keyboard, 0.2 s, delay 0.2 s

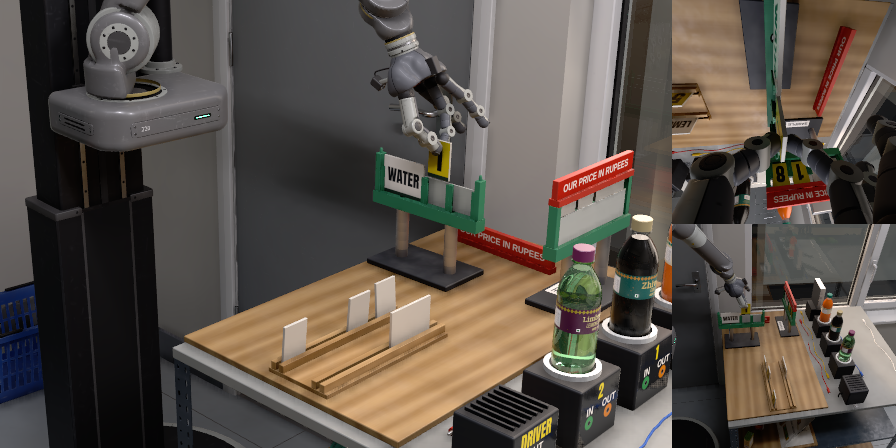R 199 584 1975, 39 91 -16, 67 -16 72, 1, tips 0 -15 176, 30 100 174, 0 9 178, -30 100 174. Base. Camera 865, 0 36 93, 100 -1 0

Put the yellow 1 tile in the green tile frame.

> f5 x1
